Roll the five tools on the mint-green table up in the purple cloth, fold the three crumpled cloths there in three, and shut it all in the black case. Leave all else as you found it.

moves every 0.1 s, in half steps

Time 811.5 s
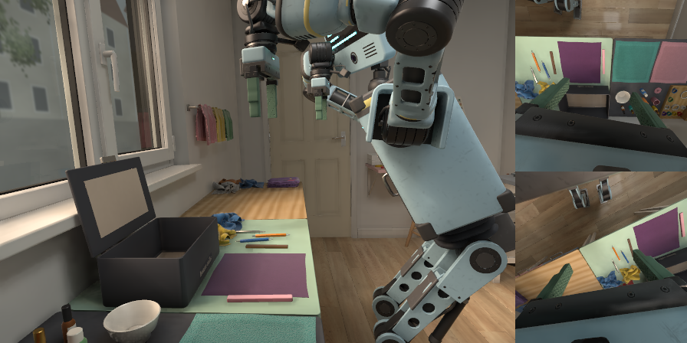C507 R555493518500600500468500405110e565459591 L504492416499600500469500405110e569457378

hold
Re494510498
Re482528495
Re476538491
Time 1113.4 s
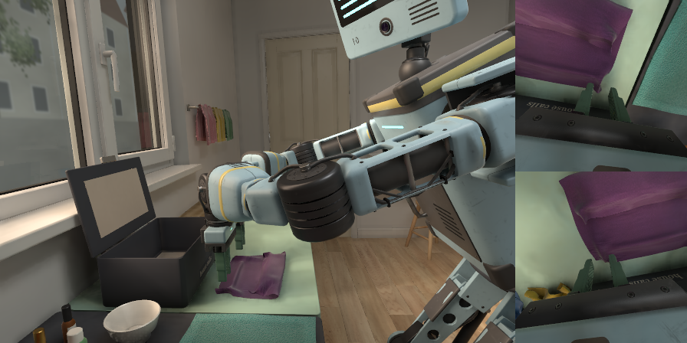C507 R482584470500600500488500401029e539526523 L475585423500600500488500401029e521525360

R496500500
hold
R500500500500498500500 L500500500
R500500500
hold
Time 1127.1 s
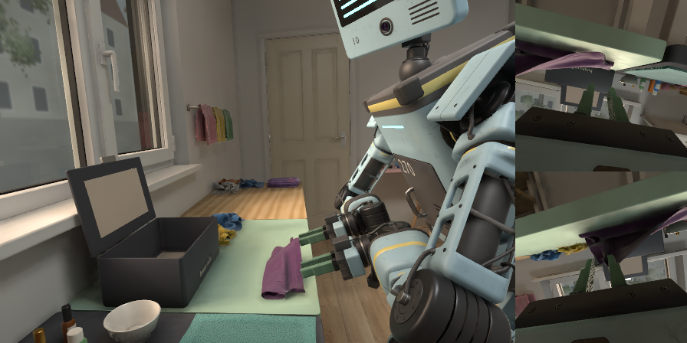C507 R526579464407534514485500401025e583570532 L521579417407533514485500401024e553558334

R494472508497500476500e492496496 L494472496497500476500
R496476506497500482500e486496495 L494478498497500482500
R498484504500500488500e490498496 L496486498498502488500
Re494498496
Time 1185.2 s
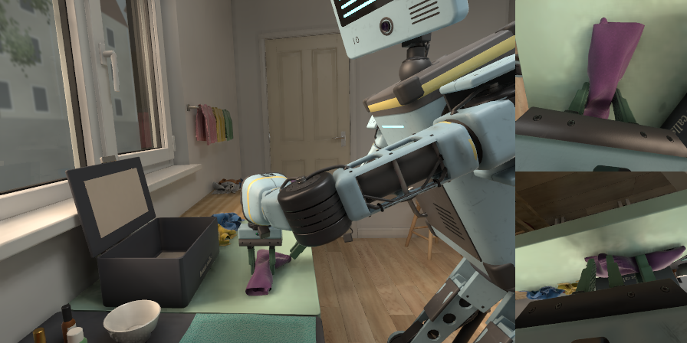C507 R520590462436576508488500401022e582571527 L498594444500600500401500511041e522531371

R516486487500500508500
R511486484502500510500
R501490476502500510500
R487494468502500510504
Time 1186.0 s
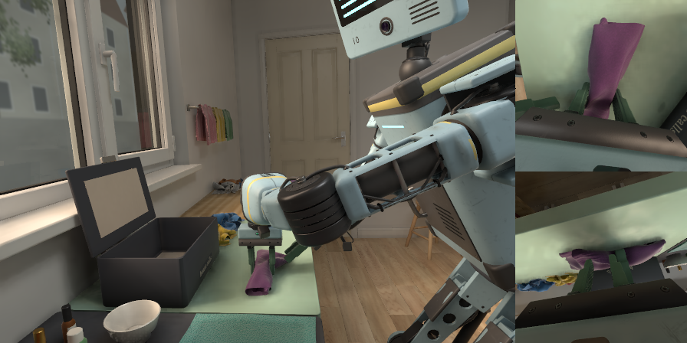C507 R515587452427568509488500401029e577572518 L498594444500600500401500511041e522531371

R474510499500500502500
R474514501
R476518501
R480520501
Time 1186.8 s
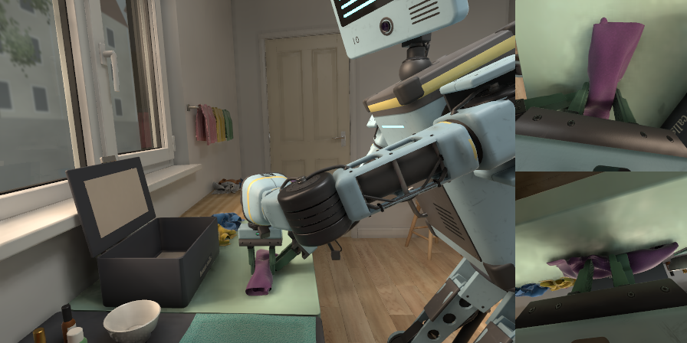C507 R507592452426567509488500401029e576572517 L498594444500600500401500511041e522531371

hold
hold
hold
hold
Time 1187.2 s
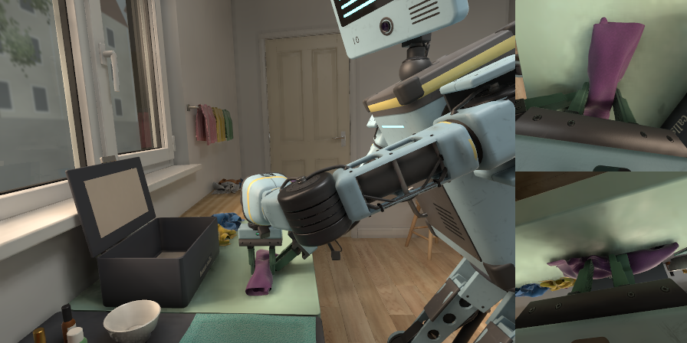C507 R507592452426567509488500401029e576572518 L498594444500600500401500511041e522531371

hold
hold
hold
R500500500500500500491
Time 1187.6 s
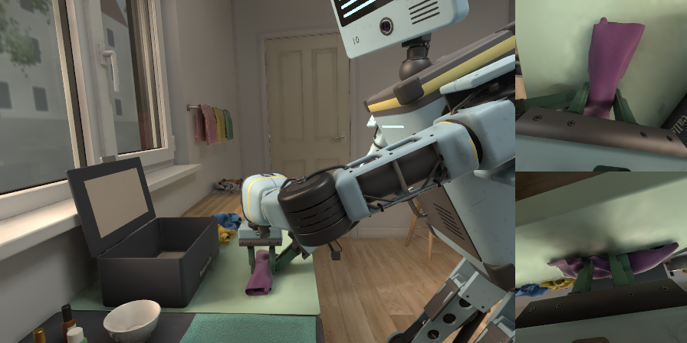C507 R507592452426567509488500401029e576572518 L498594444500600500401500511041e522531371

R500500498500498500490
R500500498500498500490
R500500498500500500490
R500500498
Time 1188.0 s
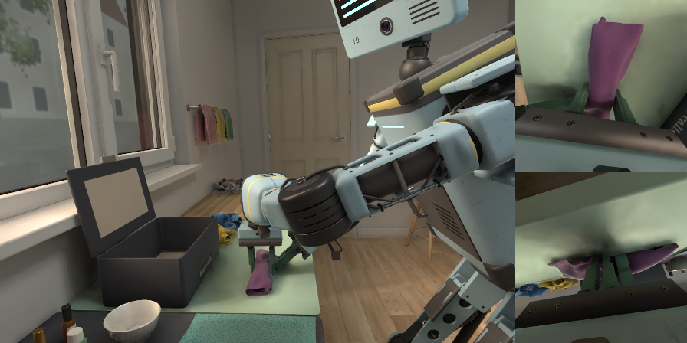C507 R507592452426567509488500401008e576572518 L498594444500600500401500511041e522531371

R500500498500500500495
R500500498
R500500498
R500500498
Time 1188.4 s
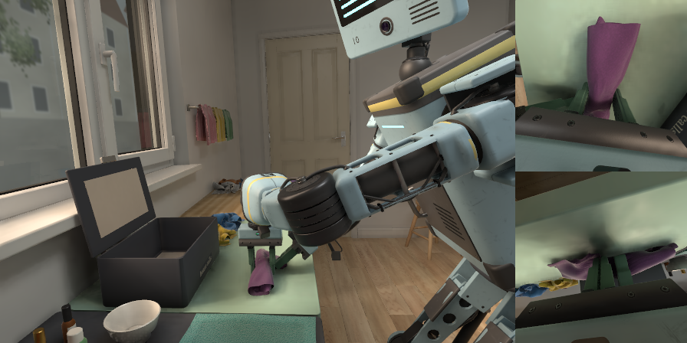C507 R507592452426567508488500401002e576572517 L498594444500600500401500511041e522531371

hold
hold
hold
hold
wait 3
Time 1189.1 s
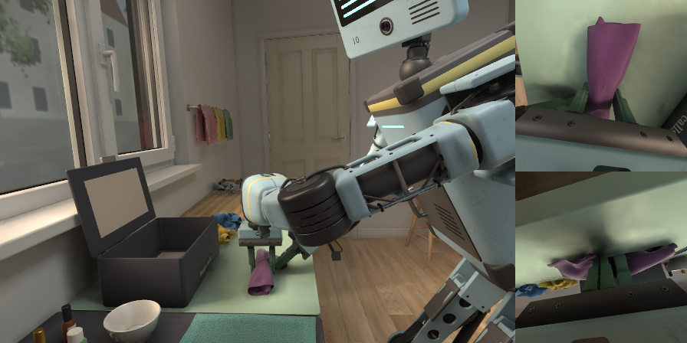C507 R507592452426567509488500401002e576572517 L498594444500600500401500511041e522531371

hold
R502500498
R506500498
R508498496
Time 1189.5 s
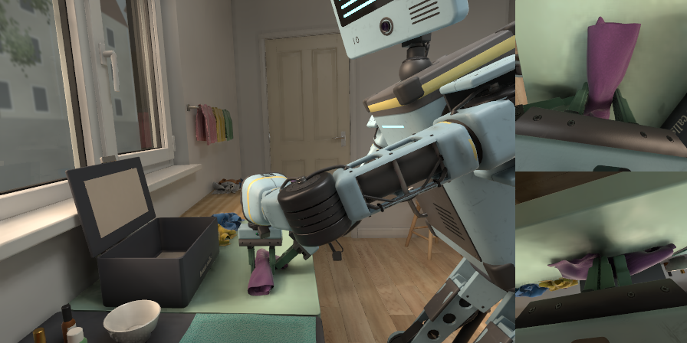C507 R508592451426567508488500401002e576572517 L498594444500600500401500511041e522531371

R510498496
R512498496e498500500
R514498495
R512498496
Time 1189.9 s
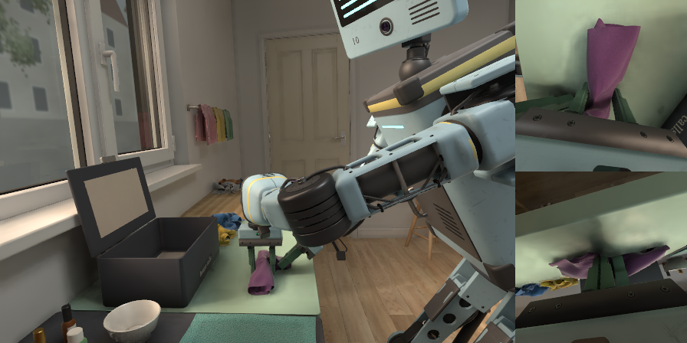C507 R510592450426567508488500401002e576572517 L498594444500600500401500511041e522532371

R514500493
R514500495
R514500495
R512500496
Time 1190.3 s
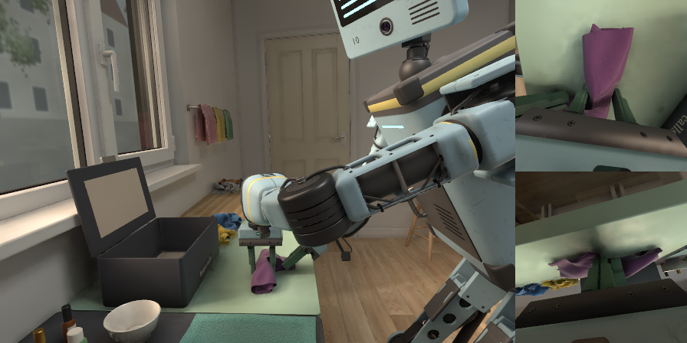C507 R513592449426567508488500401002e577573516 L498594444500600500401500511041e522532371

R510500496
R508500498
R506500498
R504500500
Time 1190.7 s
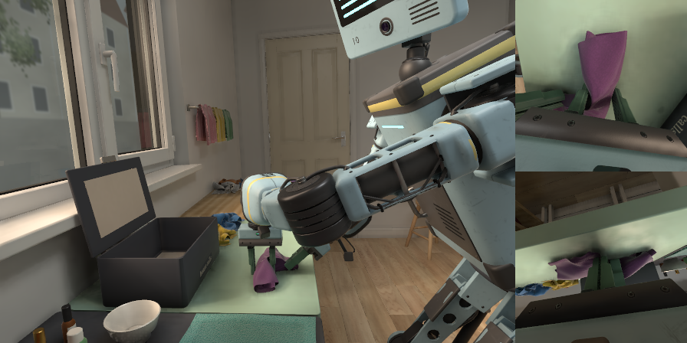C507 R515592448426567508488500401002e578574515 L498594444500600500401500511041e522532371

hold
hold
hold
hold
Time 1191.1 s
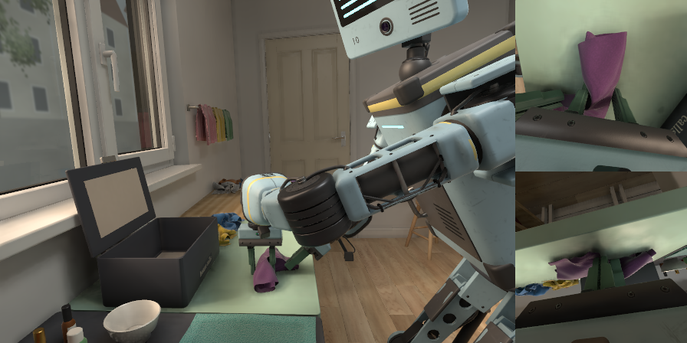C507 R515592449426567508488500401002e578574515 L498594444500600500401500511041e522532371

R500500500502500500508
R500500500502500500518
R500498500
hold
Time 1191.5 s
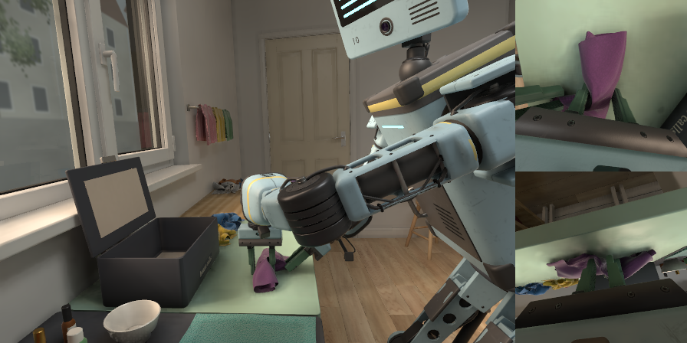C507 R515592449426567509488501401020e578574515 L498594444500600500401500511041e522532371

hold
hold
R504496500
R510494498 L500500498500502500503
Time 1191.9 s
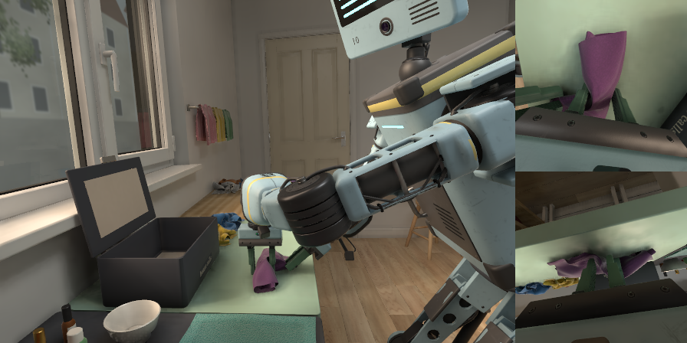C507 R515591449426567509488501401020e578574515 L498594444500600500401500511041e522532371

R516490497
R520486499498500500503
R518482501 L500500500500500500497
R512482502
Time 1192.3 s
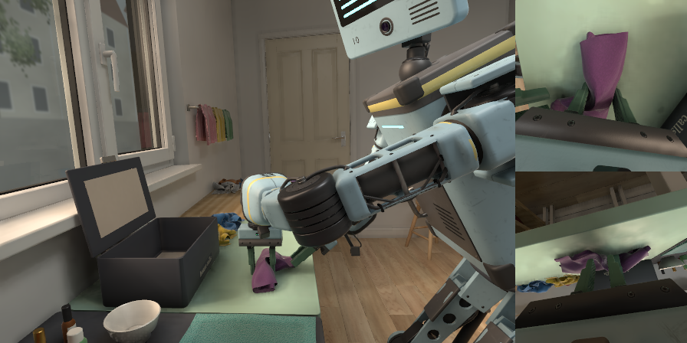C507 R519588448426567508489500401023e579574515 L498594444500600500401500512041e522531371

R506478506500500498500e490494502
R502474510500500494500
R501472522500500492500 L502502502
R501472532500500490504 L502502504
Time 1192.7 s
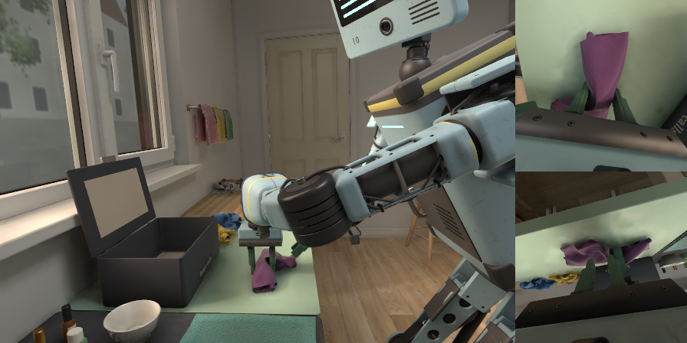C507 R520583451429570508489500401023e577573516 L498594444500600500401500512041e522532371

R500468542500500490500 L500500506500500500503
R498464550500500490500 L500500506
R496462558500500490500e491482540 L500500508
R494460564498500492500e492480546 L500502508500500500497
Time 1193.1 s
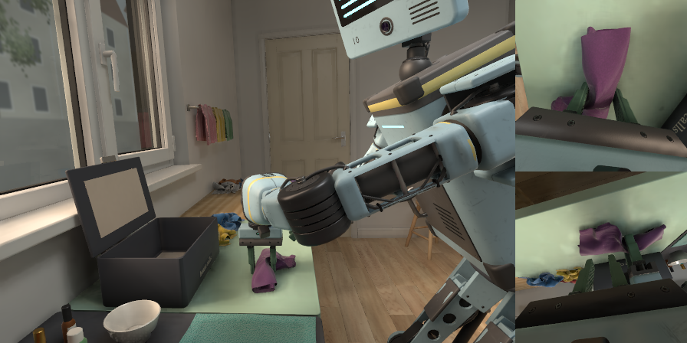C507 R520576461434575507489500401027e576570523 L498594445500600500401500512044e522532372

R490462564500500492500e494480544 L502502508
R490466558500500492503e495482536 L502500506500500500496
R492474544500502494500e497484528 L500498506
R493484530 L500500504500500498503
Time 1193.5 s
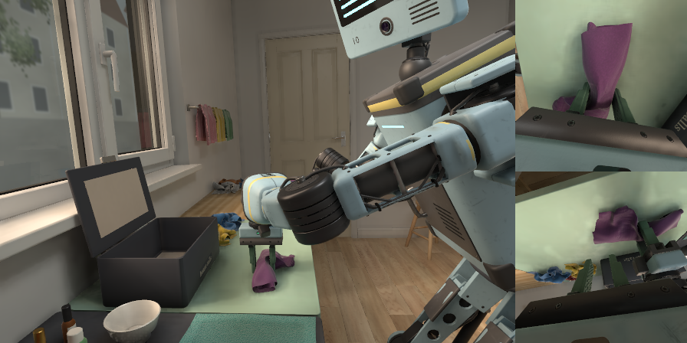C507 R518568474438578507489500401030e575567531 L499594447500600500401500512039e522532373

R495490516
L500502500500500500500
R500500500500500500500
hold
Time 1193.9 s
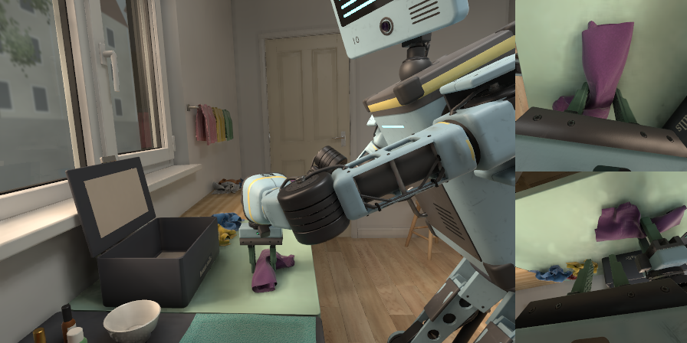C507 R518567475438578507489500401030e575566532 L499595447500600500401500512042e522532374

hold
R500500500
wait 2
L500500498500500500497
hold
L500500500
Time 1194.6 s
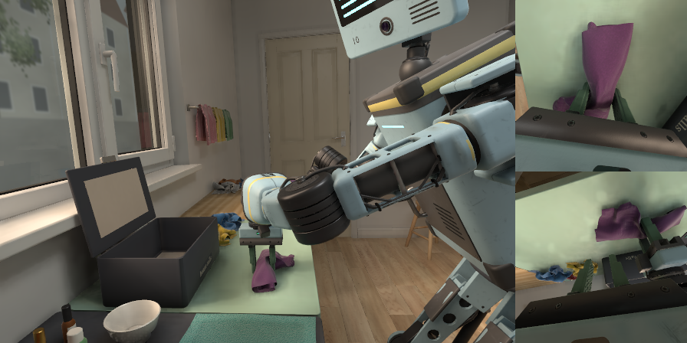C507 R518567475438578507489500401030e575566532 L499595447500600500401500512039e522532374

L500500500500500500497
hold
L500500500500500500497
hold
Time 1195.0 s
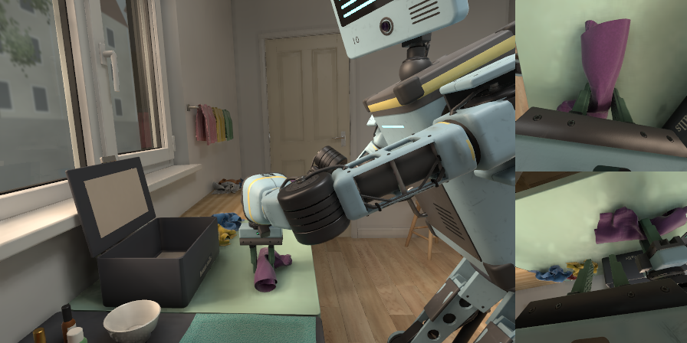C507 R518567475438578507489500401030e575566532 L499595447500600500401500512033e522532374

L500500500500500500497
hold
L500500500500500500497
hold
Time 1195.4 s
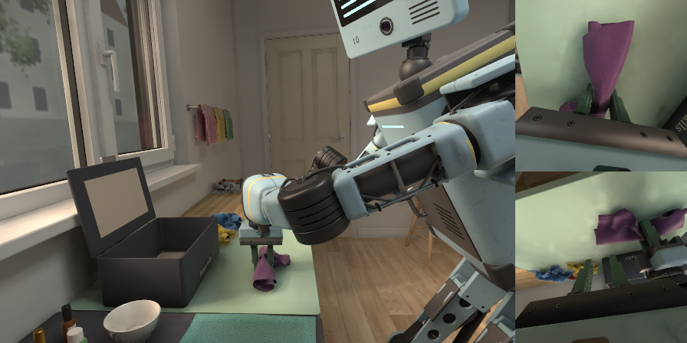C507 R518567475438578507489500401030e575566532 L499595447500600500401500512028e522532374

L500500500500500500497
hold
L500500500500500500497
hold
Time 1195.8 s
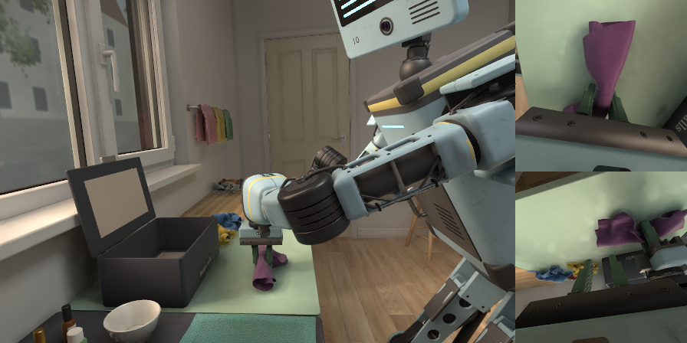C507 R518567475438578507489500401030e575566532 L499595447500600500401500512023e522532374

L500500500500500500497
hold
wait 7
L500496500
L500490500
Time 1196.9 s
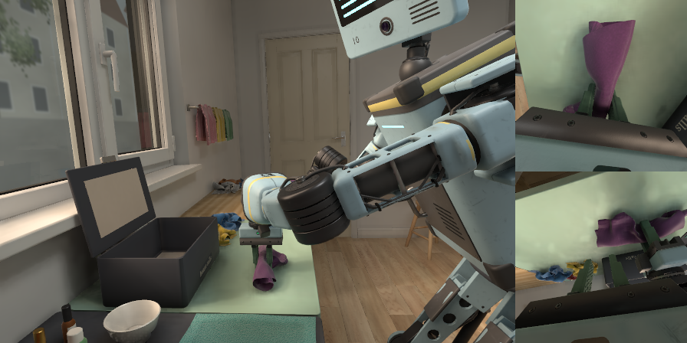C507 R518567475438578507489500401030e575566532 L499595447500600500401500512023e522532374

L498484500
L498478502
L498474502
L496470500500500502500e492480496
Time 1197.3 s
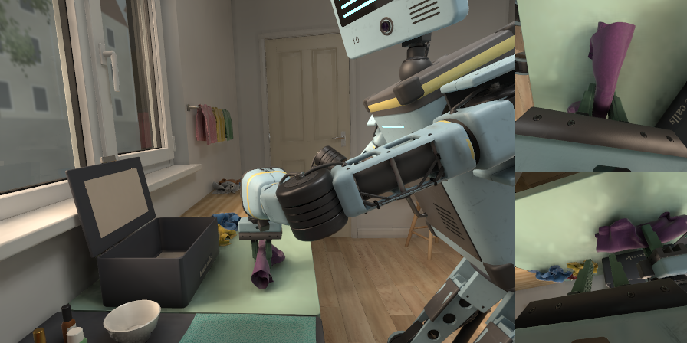C507 R518567475438578507489500401030e575566532 L499590447500600500401500512022e521530373

L490464500502500508500e492476492
L486460503503500514500e492476490
L480456503503500518500
L478462503501500518500
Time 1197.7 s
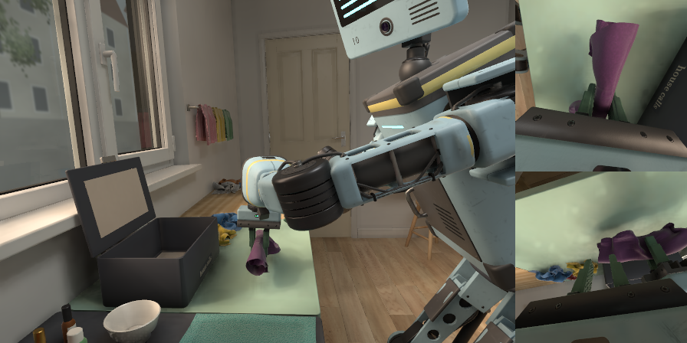C507 R518567475438578507489500401030e575566532 L496582447491600501401491512022e519525372

L474468503503500518500
L472482503503500520500
L468490503503498524500
L468494503503500526500
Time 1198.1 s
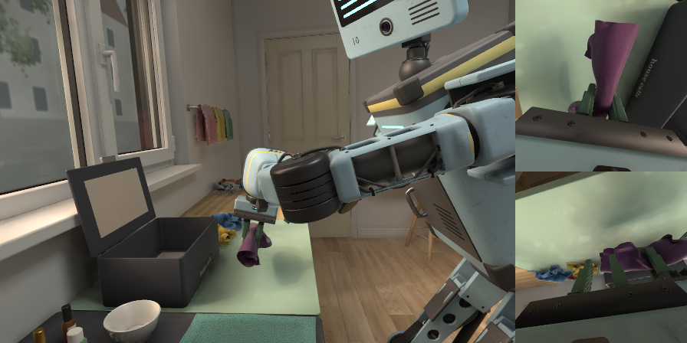C507 R518567475438578507489500401030e575566532 L490577448476597503404476511022e519522371

L470498503503500524500
L472498503503500520500
L478498503501500516500
L486498503500500510500
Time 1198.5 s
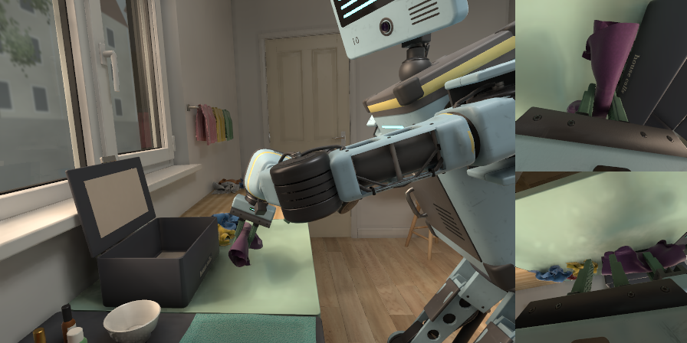C507 R518567475438578507489500401030e575566532 L484577449462592504408461511022e519522370

L494500502
L498500500500500502500
hold
hold
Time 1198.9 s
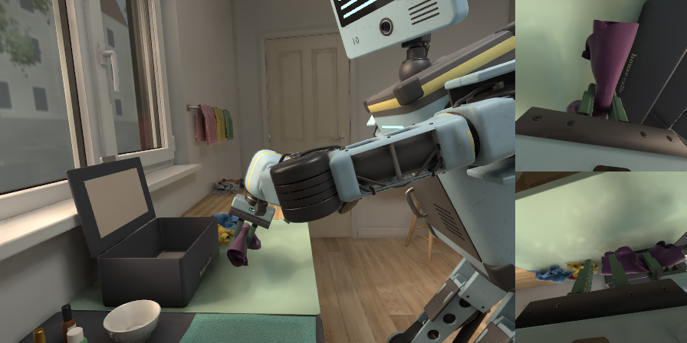C507 R518567475438578507489500401030e575566532 L483577449459591505409459511022e519522370

hold
hold
hold
hold
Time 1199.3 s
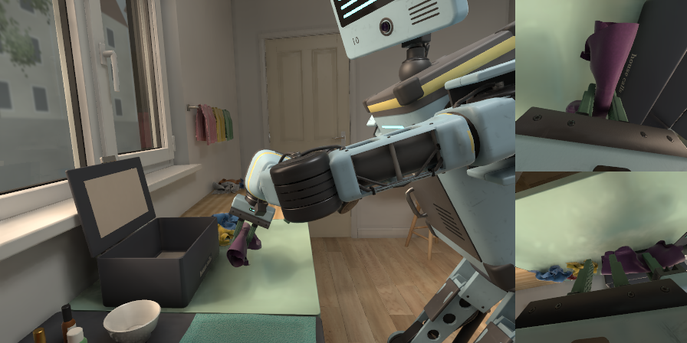C507 R518567475438578507489500401030e575566532 L483577449459591505409459511022e519522370

hold
hold
L500502500502500504500
L498508500502500510500
L498512500503500514500
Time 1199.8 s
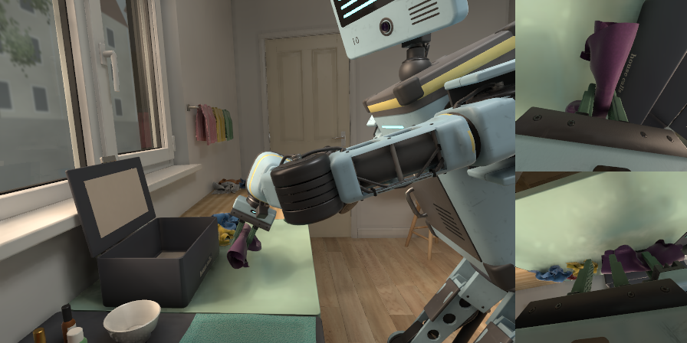C507 R518567475438578507489500401030e575566532 L482578449455589505411455510022e519523370

L500514500503500518500
L500516500503500522500
L500518500503500524500
L502518498503500522497e504510496
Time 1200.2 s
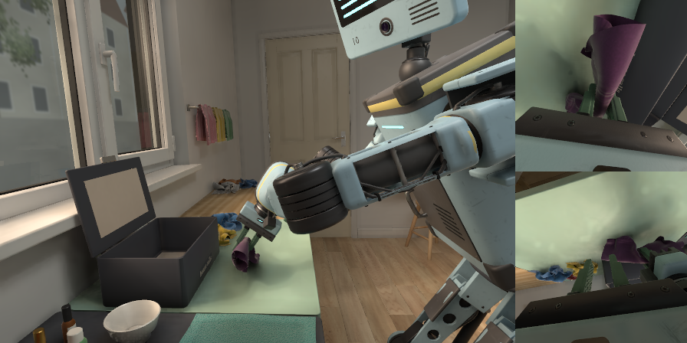C507 R518567475438578507489500401030e575566532 L482581449443582507418443509020e520526368

L506516498503500520500
L508516500501500516500
L516520499500500510500
L520518497500500506500
